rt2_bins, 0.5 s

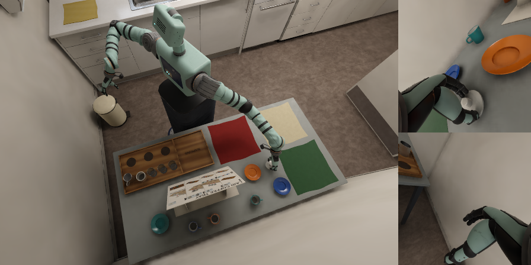R 397 -293 1062, 0 1 -100, 100 0 0, 72, tips 13 -3 105, 18 81 105, 3 82 106. L -96 756 865, 0 0 -100, -51 -86 0, 40, tips 13 -13 105, 18 -65 106, 4 -66 106. Base. Camera 431 667 2066, -25 -31 -92, -75 66 -2

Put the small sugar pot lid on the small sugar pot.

0 128 128 128 128 128 128 27 128 128 128 128 128 128 128 128 128 129 127 128 128 128 128 149 128 124 128 128 132 128 128 132 128 128 128 128
